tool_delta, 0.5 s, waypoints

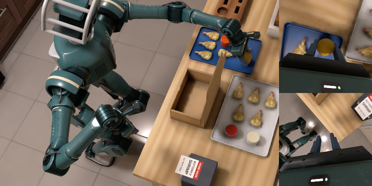R -175 1355 670, 29 93 23, 61 1 -79, 30. L 322 1530 1076, 38 92 -13, -35 1 -94, 49. Base. Camera 1563, -9 85 52, 99 11 0

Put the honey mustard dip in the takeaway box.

R500500500 L506502456500500500497
